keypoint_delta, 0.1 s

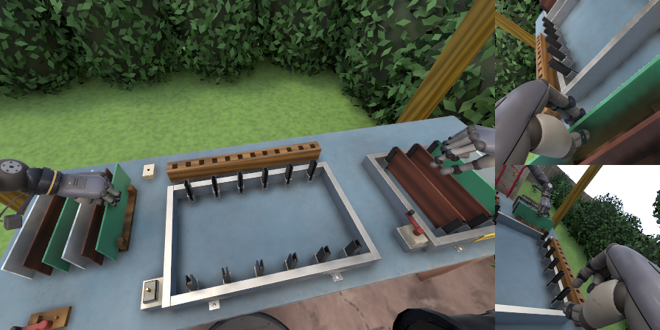R 450 384 321, -49 87 12, -84 -50 21, 10, tips 15 29 125, 15 65 125, 6 43 74, -10 41 66, -21 39 60. L -400 554 327, 7 98 19, -98 10 -17, 0, tips 15 -38 124, 24 -53 126, 7 -53 125, -10 -41 57, -22 -41 52. Base. Camera 660, 0 76 65, 100 0 0

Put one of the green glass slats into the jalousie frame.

R500500500496498501504502499t500501499i500499500m500500500r500500500l500500500 L500492499t502482493i498509496m499508496r499499499l500500500 B500500500
